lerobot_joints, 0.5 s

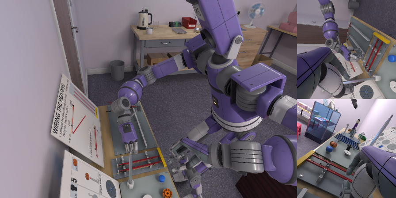R joints 89 19 -74 77 104 -51 -48, 492 110 42, -13 29 -95, 4 96 29, 6, tips 17 32 106, 18 62 108, 7 44 74, -10 40 66. L joints 98 108 -74 131 127 -33 -104, 416 309 212, 72 1 -69, -1 100 0, 5, tips 15 -33 124, 15 -61 126, 6 -44 74, -10 -40 66. Torso joints 385. Base. Camera 611 585 710, -26 -76 -60, -96 28 7
{"right_j1.pos": 89.3, "right_j2.pos": 18.9, "right_j3.pos": -73.8, "right_j4.pos": 77.4, "right_j5.pos": 104.0, "right_j6.pos": -50.9, "right_j7.pos": -47.8, "right_grip.pos": 7, "right_thumb_x.pos": 17.2, "right_thumb_y.pos": 31.8, "right_thumb_z.pos": 106.1, "right_index_x.pos": 17.7, "right_index_y.pos": 62.4, "right_index_z.pos": 108.0, "right_middle_x.pos": 6.6, "right_middle_y.pos": 43.8, "right_middle_z.pos": 74.1, "right_ring_x.pos": -9.7, "right_ring_y.pos": 40.5, "right_ring_z.pos": 65.7, "left_j1.pos": 98.4, "left_j2.pos": 108.2, "left_j3.pos": -74.0, "left_j4.pos": 130.6, "left_j5.pos": 127.5, "left_j6.pos": -33.3, "left_j7.pos": -103.6, "left_grip.pos": 5, "left_thumb_x.pos": 14.9, "left_thumb_y.pos": -32.7, "left_thumb_z.pos": 124.5, "left_index_x.pos": 15.4, "left_index_y.pos": -61.2, "left_index_z.pos": 125.7, "left_middle_x.pos": 6.4, "left_middle_y.pos": -43.8, "left_middle_z.pos": 74.2, "left_ring_x.pos": -9.8, "left_ring_y.pos": -40.3, "left_ring_z.pos": 65.9, "t1.pos": 385.1, "forward.pos": 0.0, "left.pos": 0.0, "turn_left.pos": 0.0}

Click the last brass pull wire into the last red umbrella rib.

{"right_j1.pos": 90.8, "right_j2.pos": 29.4, "right_j3.pos": -70.7, "right_j4.pos": 77.3, "right_j5.pos": 107.0, "right_j6.pos": -59.8, "right_j7.pos": -54.2, "right_grip.pos": 6, "right_thumb_x.pos": 17.2, "right_thumb_y.pos": 31.6, "right_thumb_z.pos": 106.1, "right_index_x.pos": 17.5, "right_index_y.pos": 62.3, "right_index_z.pos": 108.0, "right_middle_x.pos": 6.6, "right_middle_y.pos": 43.5, "right_middle_z.pos": 73.9, "right_ring_x.pos": -9.7, "right_ring_y.pos": 40.3, "right_ring_z.pos": 65.3, "left_j1.pos": 98.4, "left_j2.pos": 108.2, "left_j3.pos": -73.8, "left_j4.pos": 130.7, "left_j5.pos": 127.4, "left_j6.pos": -33.4, "left_j7.pos": -103.4, "left_grip.pos": 5, "left_thumb_x.pos": 14.9, "left_thumb_y.pos": -32.7, "left_thumb_z.pos": 124.5, "left_index_x.pos": 15.4, "left_index_y.pos": -60.4, "left_index_z.pos": 125.7, "left_middle_x.pos": 6.4, "left_middle_y.pos": -43.7, "left_middle_z.pos": 73.5, "left_ring_x.pos": -9.8, "left_ring_y.pos": -40.4, "left_ring_z.pos": 65.2, "t1.pos": 384.3, "forward.pos": 0.0, "left.pos": 0.0, "turn_left.pos": 0.0}
